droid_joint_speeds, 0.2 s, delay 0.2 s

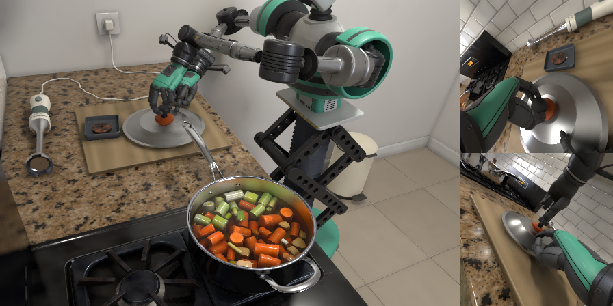R joints 46 76 -60 133 -147 23 -140, 455 -118 927, 35 30 -89, 68 57 46, 0, tips 33 78 95, 29 110 121, 5 40 64, -10 37 59, -22 37 54. L joints 109 11 -100 88 66 -92 104, 541 -28 993, 0 0 -100, -89 -45 0, 31, tips 16 -24 124, 24 -70 125, 6 -69 125, -10 -41 57, -21 -41 52. Torso joints 249. Base. Camera 800 932 1521, -38 -73 -57, -91 42 7

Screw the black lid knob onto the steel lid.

[0.01, 0.01, 0.00, 0.01, 0.01, 0.01, 0.00, 1.00, 0.000, 0.000, 0.000, 0.000, 0.000, 0.000, 0.000, 0.000, 0.000, 0.000, 0.000, 0.000, 0.000, 0.000, 0.000, -0.13, 0.56, 0.13, 0.15, 0.43, 1.18, -2.16, 0.84, 0.000, 0.000, 0.000, 0.000, 0.000, 0.000, 0.000, 0.000, 0.000, -0.001, -0.006, -0.003, 0.000, 0.000, 0.000, -0.004, 0.000, 0.000, 0.00]
